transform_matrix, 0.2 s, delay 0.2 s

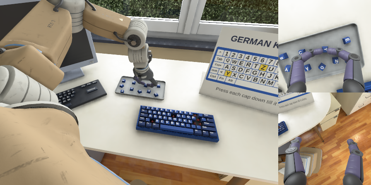R 316 -383 280, 60 13 -79, 8 -99 -11, 126, tips 0 -74 146, 0 74 147. L 455 401 11, 32 12 -94, 37 -93 1, 9, tips 0 14 130, 0 -12 131. Base. Head 46 46. Camera 81 58 479, 48 50 -72, 72 -69 0
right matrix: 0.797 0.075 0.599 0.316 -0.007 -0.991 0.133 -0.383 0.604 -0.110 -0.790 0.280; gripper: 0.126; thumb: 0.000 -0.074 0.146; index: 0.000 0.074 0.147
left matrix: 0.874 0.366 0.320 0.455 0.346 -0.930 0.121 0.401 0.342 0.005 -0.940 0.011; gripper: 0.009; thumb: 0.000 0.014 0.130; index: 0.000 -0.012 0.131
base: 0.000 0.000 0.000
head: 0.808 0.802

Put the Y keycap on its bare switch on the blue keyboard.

left matrix: 0.780 0.570 0.260 0.446 0.554 -0.821 0.137 0.389 0.292 0.038 -0.956 0.050; gripper: 0.000; thumb: 0.000 0.010 0.129; index: 0.000 -0.007 0.128
